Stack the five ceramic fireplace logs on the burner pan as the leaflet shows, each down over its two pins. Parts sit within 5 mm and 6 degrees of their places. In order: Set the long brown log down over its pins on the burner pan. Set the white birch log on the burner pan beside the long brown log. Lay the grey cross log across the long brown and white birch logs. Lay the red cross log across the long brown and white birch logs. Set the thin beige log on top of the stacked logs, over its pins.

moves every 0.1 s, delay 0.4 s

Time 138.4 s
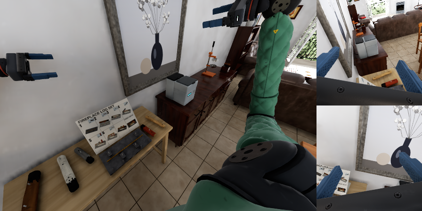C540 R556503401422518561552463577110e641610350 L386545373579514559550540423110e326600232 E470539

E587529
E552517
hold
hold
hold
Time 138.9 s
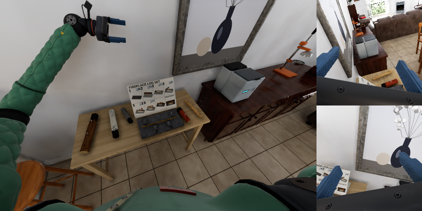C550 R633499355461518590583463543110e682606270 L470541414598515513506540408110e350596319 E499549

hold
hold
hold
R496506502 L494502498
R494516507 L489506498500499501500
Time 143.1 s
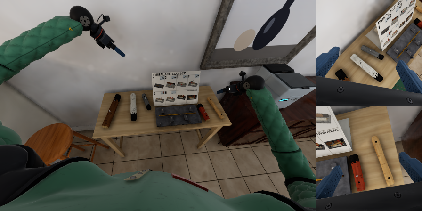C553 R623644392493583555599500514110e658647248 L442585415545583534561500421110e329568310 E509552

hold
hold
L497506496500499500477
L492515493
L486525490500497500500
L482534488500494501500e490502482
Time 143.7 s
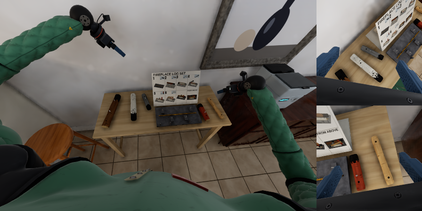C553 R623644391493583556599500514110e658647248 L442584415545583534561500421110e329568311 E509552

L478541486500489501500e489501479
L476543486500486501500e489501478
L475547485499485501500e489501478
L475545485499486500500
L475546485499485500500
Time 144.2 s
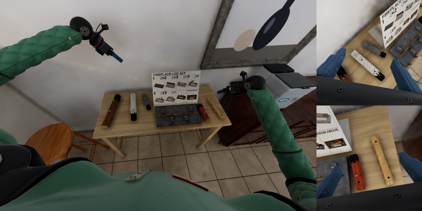C553 R623644391493583555599500514110e658647247 L437596412542583536565500424087e325568303 E509552

L475546484499485501500
L475545484499485501500
L474546484499485501500
L475546485499485501500
L476546485499485501500
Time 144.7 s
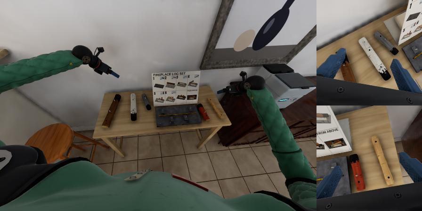C553 R623644392493583556599500514110e658647248 L423621405531584545583499444087e318567289 E509552

L477547486499485501500
L478549486499485501500
L480548488499486500500
L483548489499487500500
L488543491500491500500e505516508
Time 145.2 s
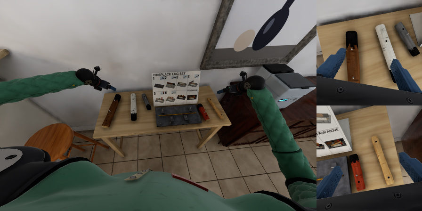C553 R623644392493583555599500514110e658647248 L410646397517585550595499469087e316567281 E509552

L492537494500495501500e505515509
L497529496
L499521497
L500510498
R501499498
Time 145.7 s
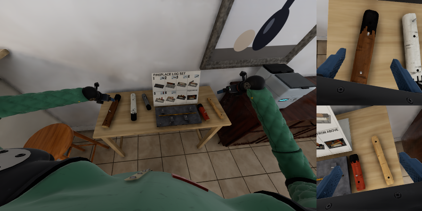C553 R623644392493583555599500514110e658647248 L399672391505586551600499492087e316573281 E509552

L501498499
hold
L501500499
L501507499
L502516499500501500500
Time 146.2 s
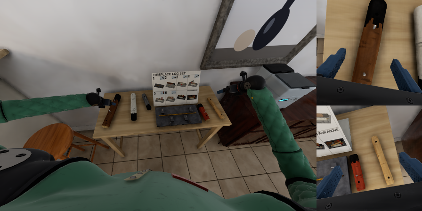C553 R623644392493583555599500514110e658647248 L398682390503586551600500494087e317577282 E509552

L502525499500502500500
L502531499500502500500
L501531499
L501527499501501500500
L501519498
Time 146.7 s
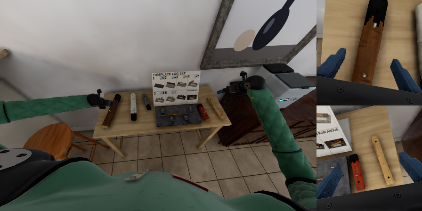C553 R623644392493583555599500514110e658647248 L398686391503586550600500494087e318579284 E509552

L501511499
L500504499
hold
hold
L501498499500500500460
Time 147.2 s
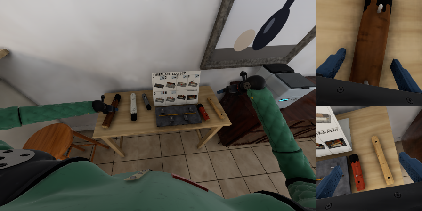C553 R623644392493583555599500514110e658647248 L399702390505586551600500491087e321587286 E509552

L501498499500500500460
L501498499500500500460
L500498499500500500460
L501498498500500500490
L501498498500500500490
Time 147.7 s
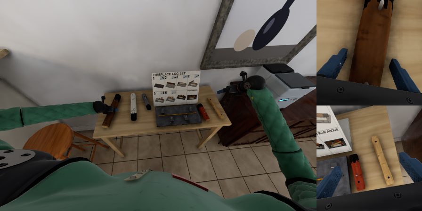C553 R623644392493583555599500514110e658647248 L399703390505586551600500491071e321588286 E509552

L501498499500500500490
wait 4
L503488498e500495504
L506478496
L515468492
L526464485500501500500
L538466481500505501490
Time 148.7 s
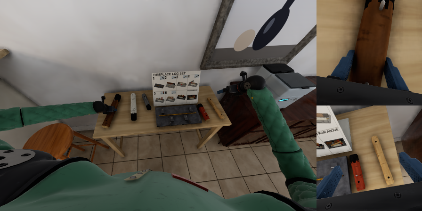C553 R623644392493583555599500514110e658647248 L399703390505586550600500491055e321588286 E509552

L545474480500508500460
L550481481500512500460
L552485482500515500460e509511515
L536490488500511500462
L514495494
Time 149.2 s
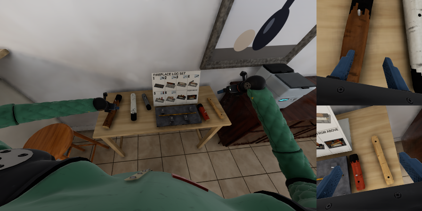C553 R623644392493583556599500514110e658647248 L412687384507586550599500486050e320583286 E509552

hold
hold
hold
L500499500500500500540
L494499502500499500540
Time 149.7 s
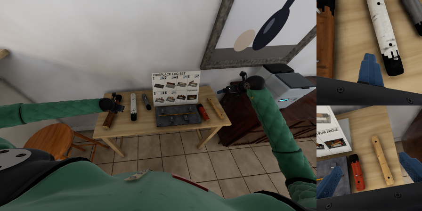C553 R623644392493583555599500514110e658647248 L429683378515586548596500471000e322587289 E509552

L487499505500498500540
L477499510500495500540
L470499514500493500540
L464500516500491500540
L462500517501490500521
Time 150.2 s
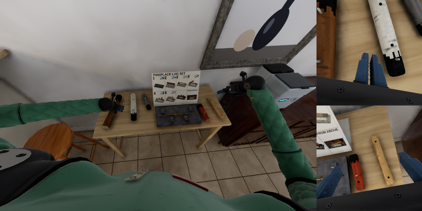C553 R623644392493583555599500514110e658647248 L427683379514586548596500472016e322586289 E509552

L465500515501490500500
L470500513500492500500
L478500510500495501500
L485499506500498501500
L493498502500499500500
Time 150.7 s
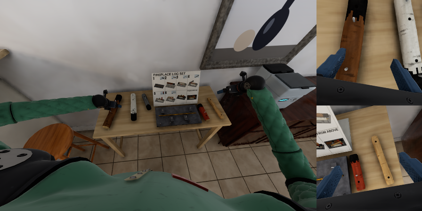C553 R623644392493583555599500514110e658647248 L409684388507586550599500486087e320582286 E509552

L498498500
L500498499
hold
hold
hold
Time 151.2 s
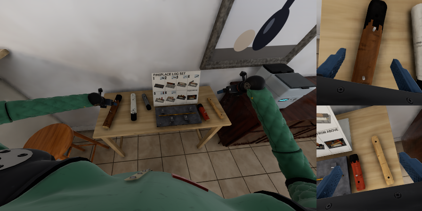C553 R623644392493583555599500514110e658647248 L400684392504586550600500493087e318579284 E509552

L501507497
L502517495500501500500e505510507
L502526494e507514509
L501530496501501500500e508517509
L501531496
L501527497
L501519498
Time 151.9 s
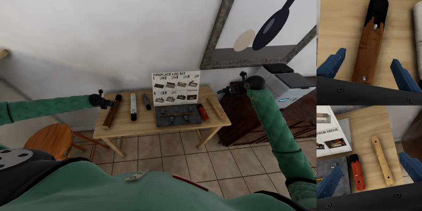C553 R623644392493583555599500514110e658647248 L400688391504586550600500492087e319581284 E509552

L500511499
hold
hold
L501498499
L501499499500501501460
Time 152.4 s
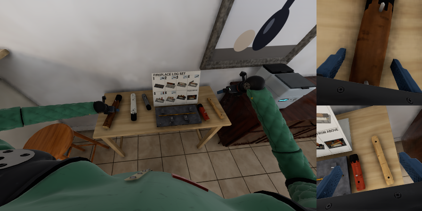C553 R623644392493583555599500514110e658647248 L401703390505586551600500491087e322588287 E509552

L501499499500501501460
L501498499500500500460
hold
L500498499500500500460
L500498499500500500490
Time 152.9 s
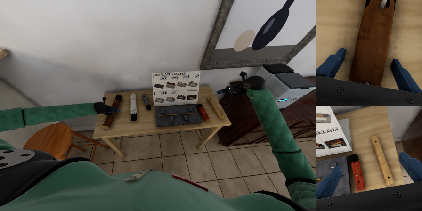C553 R623644392493583555599500514110e658647248 L401705390505586551600500491087e322589287 E509552

L500498499500500500490
L500498499500500500490
hold
hold
L501498499
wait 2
L503489498
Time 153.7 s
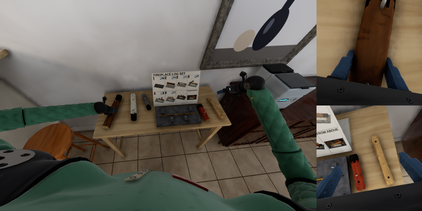C553 R623644392493583555599500514110e658647248 L401705390505586551600500491055e322589287 E509552

L506478496
L515468492
L525464486501501500500
L537465482501505500500
L545471481500508500500e505503510
L551477481500512500500e508508514
L553481481500515500500e509511515
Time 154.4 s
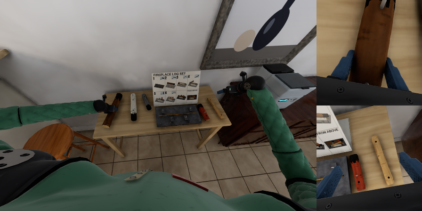C553 R624644391493583555599500514110e658647248 L405696387505586550600500491055e321586286 E509552

L553484482500517500500e511513517
L556486483500518500500e514517520
L555488486501517500500e517519523
L557490488501517499500e521522526
L557491491500517499500e524522529
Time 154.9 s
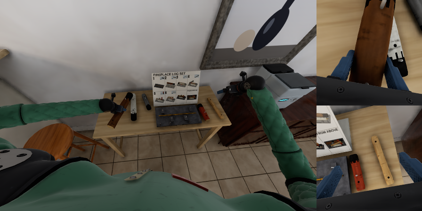C553 R623644392493583555599500514110e658647248 L430684378515587548596500471055e322587289 E509552

L558493492500518500500e527522532
L558494495501518500500e531521535
L557494497500517499500e532519535
L556495499500517499500e535518536
L557495502501517500500e539517538
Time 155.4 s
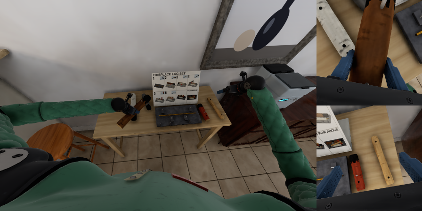C553 R623644391493583555599500514110e658647248 L460680373530587540581500441055e331596301 E509552

L555496504501517500500e540513538
L554496506500517499500e542510537
L555496509500517499500e545508538
L553497512500517500500e547505537
L553497514500517500500e549503537
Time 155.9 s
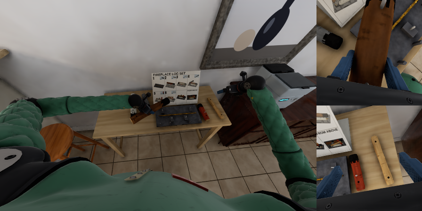C553 R623644391493583555599500514110e658647248 L491678373541587529557501418055e348606319 E509552

L551498516500516499500e549501534
L550501518501515499500e551502531
L546503519501512499500e550503526
L538509517500508499500e545507519
L529513515500504500500e537509513
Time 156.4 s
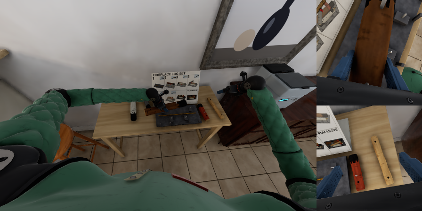C553 R623644391493583555599500514110e657647247 L520679379548587513527500404055e370610339 E509552

L517515509e527510506
L507514504e516510501
L501508501e508506500
hold
hold
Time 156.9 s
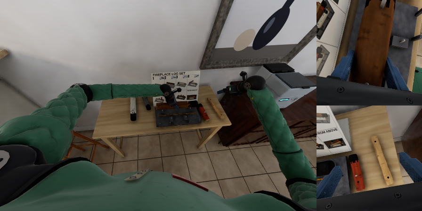C553 R622644391492583555599500514110e657647247 L541685389550587505510500401055e393612351 E509552

hold
L498498499500500499500
hold
L498499500
L497501500
L497504499
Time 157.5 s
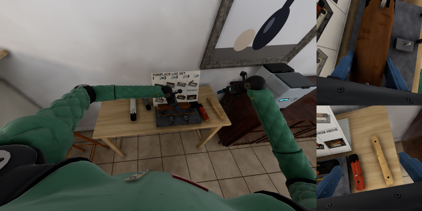C553 R623644391492583556599500514110e657647247 L542688390550587505511500401055e396614351 E509552

L497505499
L498506499
L499507499
L499508499
L499507499
